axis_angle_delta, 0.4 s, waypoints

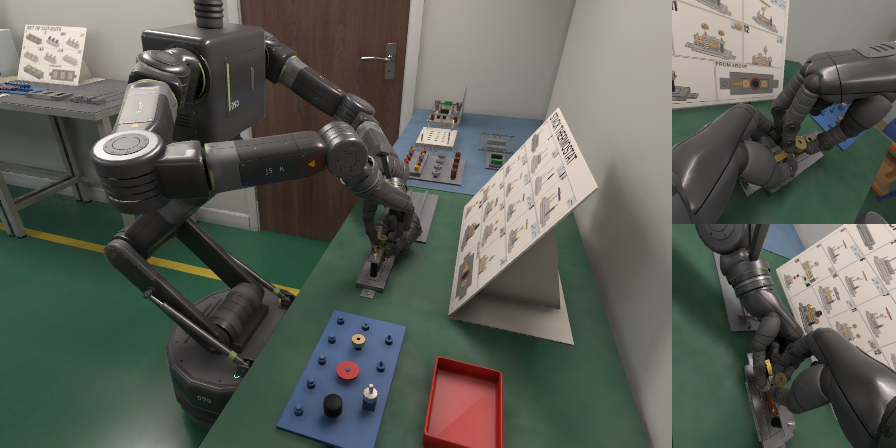R 511 -269 66, -1 0 -100, 70 71 -1, 15, tips 15 29 125, 24 57 126, 6 60 125, -10 40 66, -21 39 59. L 513 -267 34, -32 -82 -47, -93 36 0, 6, tips 15 -32 124, 16 -61 125, 7 -44 65, -10 -42 57, -21 -41 52. Base. Camera 628 -962 491, -25 83 -50, 95 30 1

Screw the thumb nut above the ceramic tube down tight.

right position: 0.0 0.0 0.0; rotation: -0.01 0.00 -1.00 42.7; gripper: 0.0; thumb: 0.0 0.9 -0.2; index: -0.1 -0.3 -0.2; middle: 0.0 -0.5 0.0; ring: 0.0 0.0 -0.4; little: 0.0 0.0 -0.3
left position: 0.0 0.0 0.0; rotation: 0.51 0.22 -0.83 0.1; gripper: 0.0; thumb: -0.1 -0.8 -0.1; index: 0.0 0.4 -0.1; middle: 0.0 0.0 0.0; ring: 0.0 0.0 0.0; little: 0.0 0.0 0.0
base: 0.0 0.0 0.0
